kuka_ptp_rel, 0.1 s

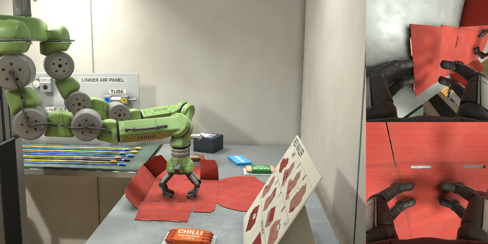R joints -14 14 59 20 143 114 -23, 582 -71 1, 1 0 -100, -100 2 -1, 47, tips 19 -31 131, 18 32 130, -18 32 130, -18 -32 131. L joints 25 24 35 37 158 143 -165, 559 275 28, -2 -59 -80, -2 -80 60, 47, tips 18 31 130, 18 -32 130, -18 -32 130, -18 31 131. Torso joints 681. Base. Camera 702 -1568 531, -7 98 -17, 100 7 -1

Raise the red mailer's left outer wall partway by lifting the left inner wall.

R: GRIP(44.6)
L: PTP_REL {A1 -0.35, A2 -0.97, A3 1.39, A4 0.72, A5 -0.94, A6 0.86, A7 0.14}
L: GRIP(30.4)
L: SET_middle({middle_x 0.0, middle_y 1.1, middle_z 0.7})
